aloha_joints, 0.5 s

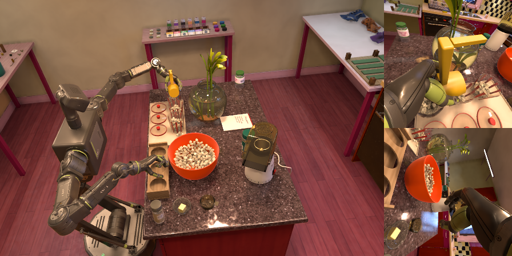R joints 127 80 -111 129 78 -36 -18, 471 -234 1168, 71 -7 -70, 34 91 25, 42, tips 15 19 124, 24 75 125, 6 76 125, -10 40 66, -21 39 59. L joints 88 78 -80 51 134 -74 -6, 491 540 1101, 4 -72 -70, -99 -13 8, 67, tips 17 -6 125, 21 -88 126, 4 -89 125, -13 -90 121, -28 -85 109. Torso joints 448. Base. Camera 671 -1177 2267, -3 75 -66, 100 -2 -7
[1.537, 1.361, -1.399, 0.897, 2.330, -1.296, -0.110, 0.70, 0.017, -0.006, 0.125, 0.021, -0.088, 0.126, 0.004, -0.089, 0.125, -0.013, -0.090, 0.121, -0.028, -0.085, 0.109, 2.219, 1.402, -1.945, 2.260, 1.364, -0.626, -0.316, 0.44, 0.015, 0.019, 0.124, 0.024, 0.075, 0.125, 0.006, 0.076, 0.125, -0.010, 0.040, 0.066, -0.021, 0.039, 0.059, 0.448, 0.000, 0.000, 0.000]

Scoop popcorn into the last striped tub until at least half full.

[1.344, 1.281, -1.314, 0.587, 2.720, -1.429, -0.191, 0.55, 0.017, -0.038, 0.121, 0.021, -0.072, 0.125, 0.004, -0.080, 0.125, -0.012, -0.086, 0.122, -0.028, -0.085, 0.109, 2.219, 1.402, -1.945, 2.260, 1.365, -0.626, -0.317, 0.44, 0.015, 0.018, 0.124, 0.024, 0.075, 0.125, 0.006, 0.076, 0.125, -0.010, 0.040, 0.066, -0.021, 0.039, 0.060, 0.448, 0.000, 0.000, 0.000]
